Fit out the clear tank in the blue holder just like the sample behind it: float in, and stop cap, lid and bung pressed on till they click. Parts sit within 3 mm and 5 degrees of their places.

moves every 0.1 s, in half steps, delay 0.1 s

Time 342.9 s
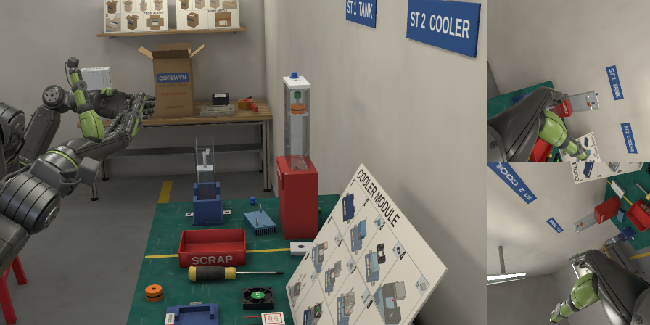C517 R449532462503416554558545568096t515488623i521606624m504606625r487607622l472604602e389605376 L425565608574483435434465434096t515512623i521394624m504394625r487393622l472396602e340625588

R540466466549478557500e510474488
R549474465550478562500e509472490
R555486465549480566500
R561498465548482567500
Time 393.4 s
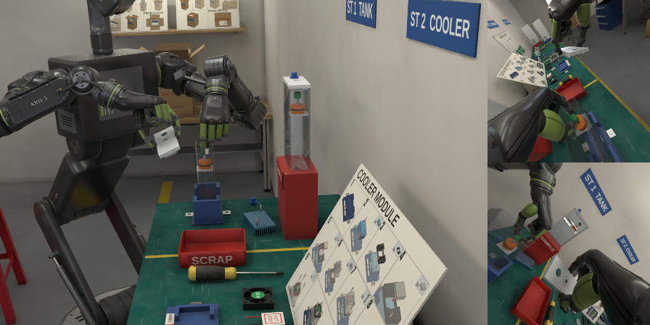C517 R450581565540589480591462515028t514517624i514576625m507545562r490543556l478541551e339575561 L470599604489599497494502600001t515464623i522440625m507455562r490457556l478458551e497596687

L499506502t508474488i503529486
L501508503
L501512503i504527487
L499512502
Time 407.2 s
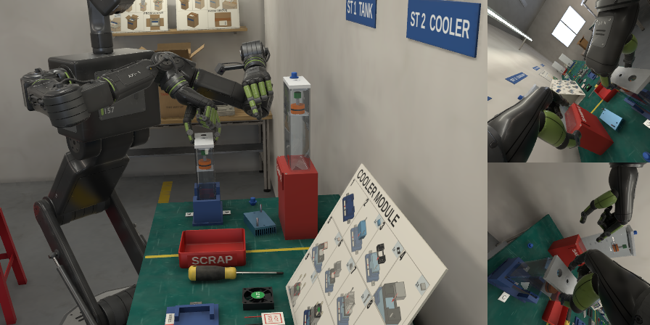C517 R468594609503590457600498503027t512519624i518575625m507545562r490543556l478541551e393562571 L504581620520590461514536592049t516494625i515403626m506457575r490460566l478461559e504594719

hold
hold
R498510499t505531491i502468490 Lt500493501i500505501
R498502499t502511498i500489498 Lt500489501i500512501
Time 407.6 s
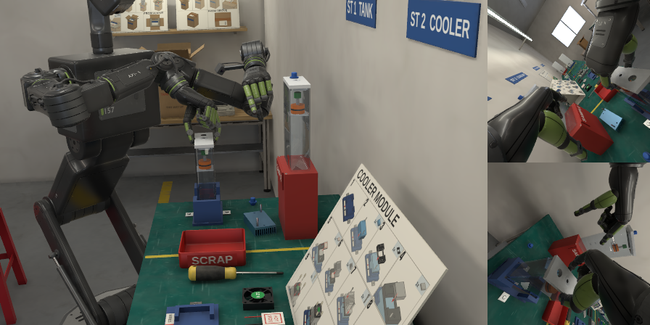C517 R468594609503590457600498503027t512519624i518575625m507545562r490543556l478541551e393562571 L504581620520590461514536592070t515511623i515397625m506457575r490460566l478461559e504594719

R497500501t500499500i500501500 Lt500486501i500512501
R496496501t499497500i500503500 L496500499501502498500t500489500i500507499
R496472501t499496500i501505500 L493516502506508495500t499489500i499508499
R498444499t501492500i499508500m500499505r500498503l500500503 L490538505511514493500t499488500i499509500
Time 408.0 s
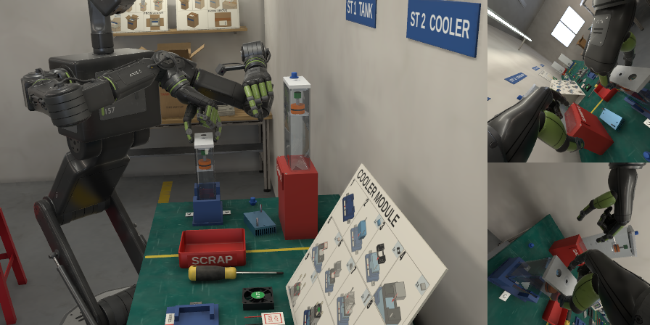C517 R468593609502590457600500504031t512515624i518578626m507545562r490543556l478541551e394561571 L504582620521590462516536592047t516496625i515410626m506457575r490460566l478461559e504594719

R499416497501498498500t502495500i498506500m500498507r500497504l500499503 L487558507516520490500t500488500i500511500
R495404488503498497500t502498500i497501500m500499508r500498506l501498506 L486572506519524487500t500490500i500511500
R481414460507496492500m500500506l500499504 L486580506520526483500t500491500i500512500
R467438431509494486500t501501501m500500505 L485584508520526483500t500492500i500506500
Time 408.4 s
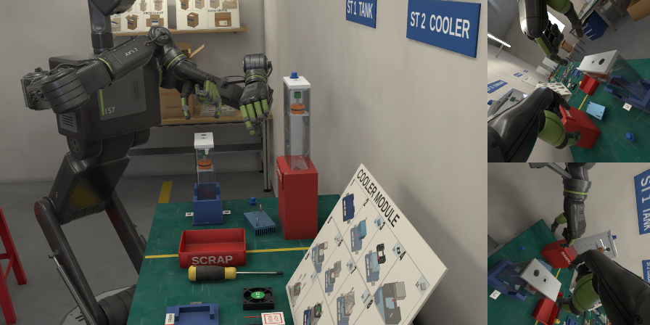C517 R467575607505591459600498506038t514510624i516583626m507544570r490540561l478540556e393553571 L502597622523593470533522592027t515482625i515424626m506457575r490460566l478461559e503596721

R459470412512492483500r500500502l500500502 L483588507518526483500t500498500i500506500
R457498403512490481500t501501500r500500502 L484590505516524482500t500496500
R457518403513490479500r500500502 L488594505513518485500t501495498i501509498m500499499r500500499
R458532407513492479500r500500502l501500501e374560479 L492592504507512492500t500497500i500501500m500499500r500499500e490516505
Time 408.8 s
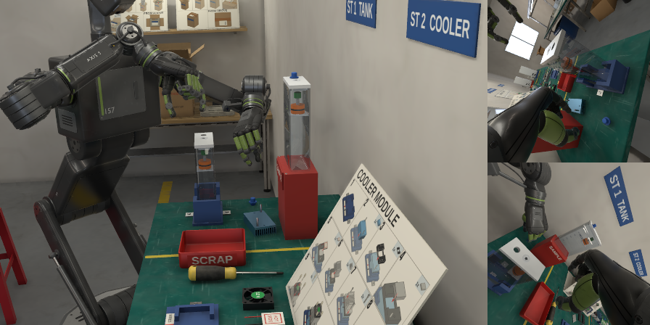C517 R459570587520592467598483512037t515511624i515582626m507543574r490540564l478540558e372559562 L499617624530593477552504586017t515476625i515431626m506457575r490460566l478461559e501600723

R458540413513494479500 L496576505504506495500e484528512
R461540423512494481500 L499556504501502496500e483528507
R472532441511494485500l500499501 L497530501
R483522459507496490500 L497510501
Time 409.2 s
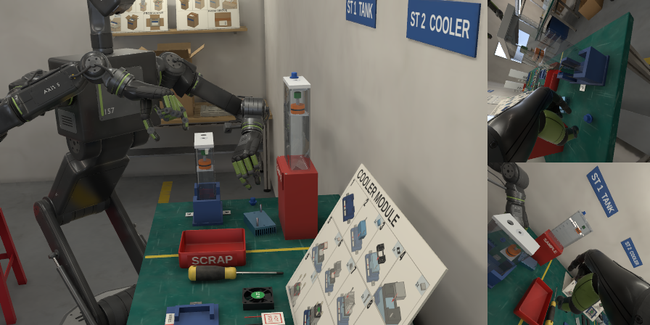C517 R451579569535591478594468514036t515511624i515582626m507543574r490540566l479540559e346571560 L499633624533592478556500583016t515474625i515431626m506456574r490459566l478461559e498606725

R491510481 Lr500501500
R495502494501500498500
hold
hold
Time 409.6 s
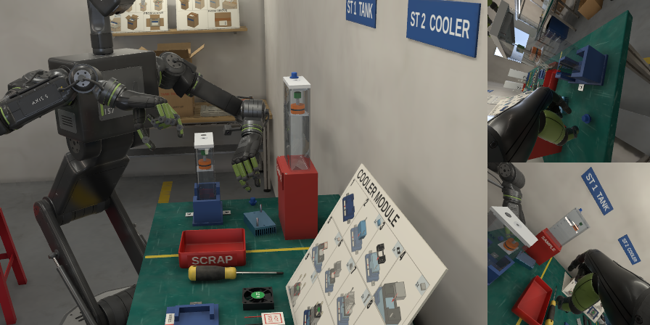C517 R450581565539590480592464515036t515511624i515582626m507543574r490540566l479539560e340574561 L499633624533592478555500583016t515474625i515431626m506456574r490460566l478461559e497606726

hold
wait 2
R501498504 L501498503
hold
hold
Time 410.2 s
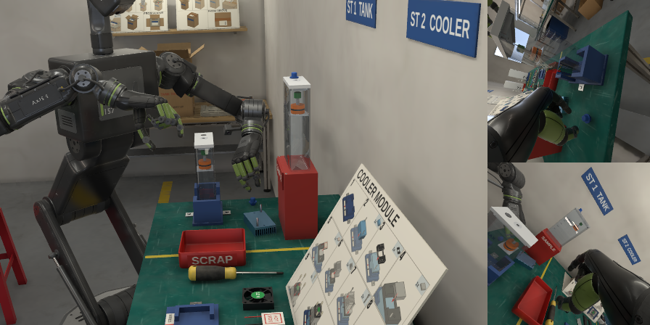C517 R450581566539590480592464515036t515511624i515582626m507543574r490540566l479539560e340574561 L499633624533592478555500583016t515474625i515431626m506456574r490460566l478461559e497606726

R499498502
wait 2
L497516501
L496532501
L495534503
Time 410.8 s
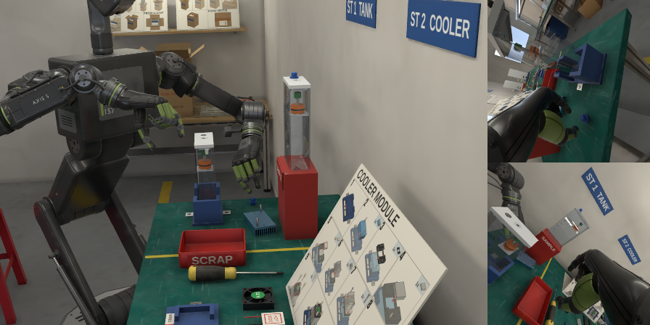C517 R450581566539590480592464515036t515511624i515582626m507543574r490540566l479539560e340574561 L499636624533592478555500583016t515474625i515431626m506456574r490460566l478461559e497607726

L497528501
L499524502
L497520501
L497510501
